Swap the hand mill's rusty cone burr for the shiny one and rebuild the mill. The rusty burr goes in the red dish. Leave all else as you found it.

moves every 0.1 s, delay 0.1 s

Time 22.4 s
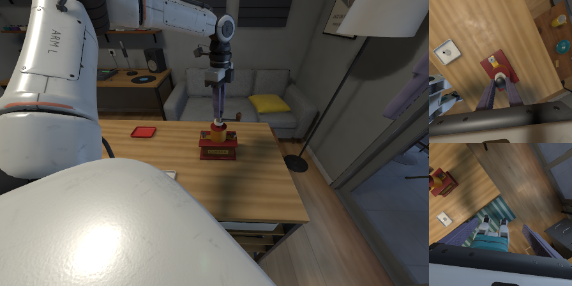C542 R563521274500600500569500427128e572469201 L504574375500600500521499598029e444494332 E547542

hold
L499500500
L499501500499504500500
L499501500500525500500
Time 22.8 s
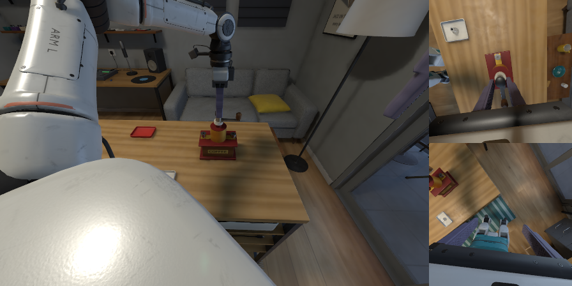C542 R563521274500600500569500427128e572470201 L505574375500600500503500600035e444494332 E547542

L500500500500547500500
L500500499500557500500
L500500500500559500500
L499500500500559501500
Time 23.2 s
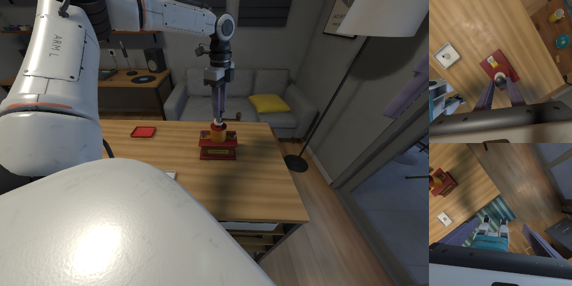C542 R563521274500600500569500427128e572469201 L505574375501600500566499575035e441498335 E547542

L500500500500559500500
L500500500500559500500
L500501500500559500500
L500500500500559500500
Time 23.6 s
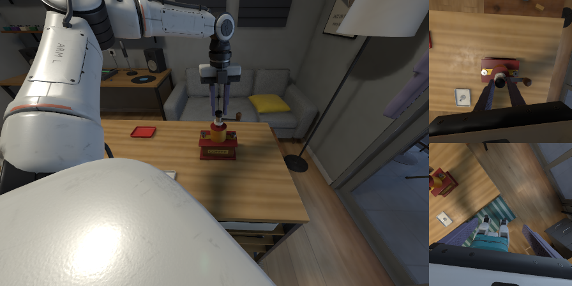C542 R563521274500600500569500427128e572469201 L505574375500600500600500495035e440502337 E547542

L500500500500559500500
L500500500500559500500
L500500500500559500500
L500500500500559500500
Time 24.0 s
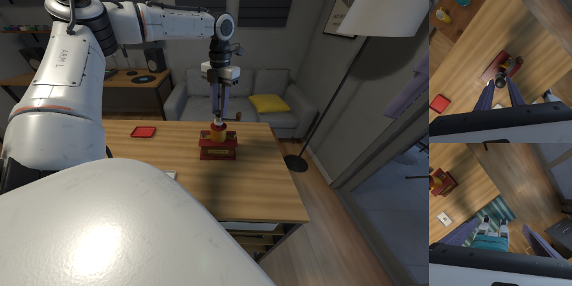C542 R563521274500600500569500427128e572470201 L505574375500600499559499419035e439505338 E547542

L500500500500560500500
L500500500500560500500
L500500500501559500500
L500500500501559500500
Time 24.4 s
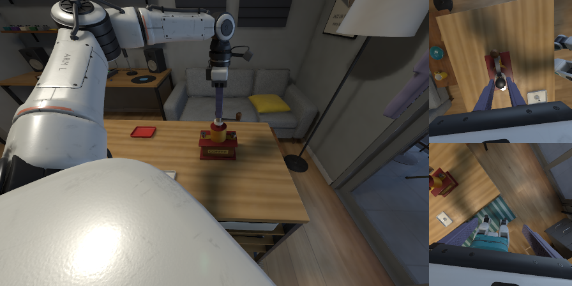C542 R563521274500600500569500427128e572470201 L505574375500600499473499404035e439507339 E547542

L500500500500559500500
L500500500500559500500e498508503
L500501500500559500500
L500501500500559500500
